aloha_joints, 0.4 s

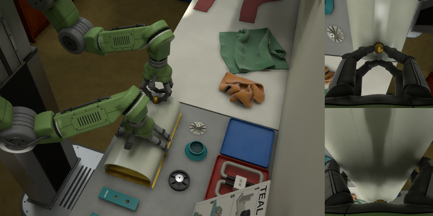R joints -31 -19 35 89 53 -121 -106, 364 30 825, 0 24 -97, -100 -1 0, 126, tips 18 -85 139, 18 84 139, -18 82 141, -18 -83 140. L joints -3 -35 52 97 118 151 126, 360 180 885, -1 -1 -100, -100 -9 1, 16, tips 19 16 146, 18 -16 146, -18 -6 142, -18 6 142. Torso joints 748. Base. Camera 612 -515 1704, -20 60 -77, 94 34 2
[-0.059, -0.614, 0.912, 1.687, 2.051, 2.640, 2.192, 0.12, 0.019, 0.016, 0.146, 0.018, -0.016, 0.146, -0.018, -0.006, 0.142, -0.018, 0.006, 0.142, -0.536, -0.338, 0.619, 1.556, 0.932, -2.115, -1.849, 1.00, 0.018, -0.085, 0.139, 0.018, 0.084, 0.139, -0.018, 0.082, 0.141, -0.018, -0.083, 0.140, 0.748, 0.000, 0.000, 0.000]

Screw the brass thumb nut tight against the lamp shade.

[-0.080, -0.672, 1.093, 1.498, 2.165, 2.495, 1.387, 0.01, 0.019, 0.004, 0.142, 0.018, 0.000, 0.140, -0.018, -0.001, 0.140, -0.018, 0.001, 0.141, -0.536, -0.316, 0.572, 1.578, 0.931, -2.112, -1.851, 1.00, 0.018, -0.059, 0.148, 0.019, 0.037, 0.149, -0.017, 0.013, 0.146, -0.018, -0.007, 0.143, 0.751, 0.000, 0.000, 0.000]
